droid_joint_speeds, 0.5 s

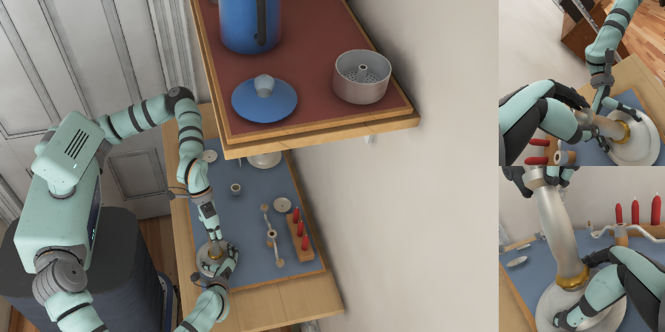R joints 50 64 -47 108 135 -39 16, 474 -83 35, -41 76 -50, 86 51 7, 81, tips 13 -7 102, 20 89 104, 5 90 105. L joints 114 42 -75 103 107 -67 48, 470 -82 167, 0 1 -100, -48 88 1, 25, tips 14 -21 104, 20 -58 105, 5 -60 105. Torso joints 166. Base. Camera 571 -737 1273, 1 63 -78, 100 -5 -3

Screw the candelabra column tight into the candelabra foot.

[0.00, 0.00, 0.00, 0.00, 0.00, 0.00, 0.00, 0.00, 0.000, 0.000, 0.000, 0.000, 0.000, 0.000, 0.000, 0.000, 0.000, -0.31, -0.39, 0.46, -0.85, 1.28, -0.90, -2.17, 0.87, 0.000, 0.010, 0.002, 0.000, -0.006, 0.001, 0.000, -0.004, 0.002, 0.000, 0.000, 0.000, 0.000]
